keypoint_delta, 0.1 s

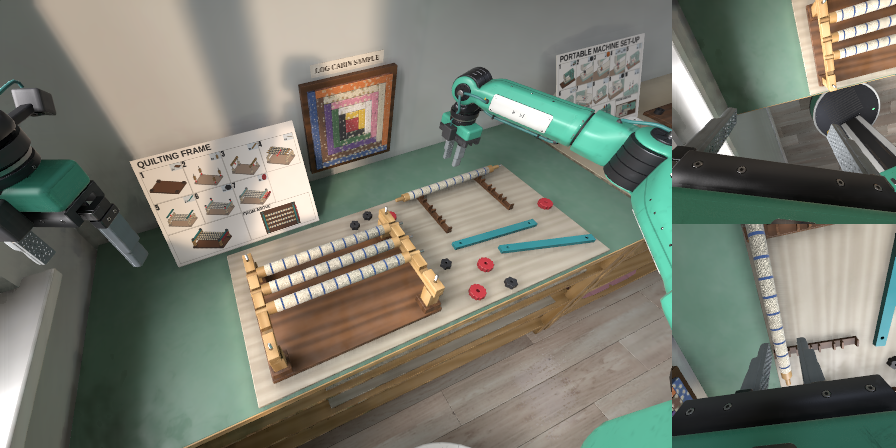R 307 561 740, 0 100 -1, 38 0 -92, 31. L -308 283 218, -1 100 0, 100 1 -6, 110. Base. Camera 709, -4 75 67, 100 5 0

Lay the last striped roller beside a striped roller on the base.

R519534524501501501501501501 L500500500 B500500500
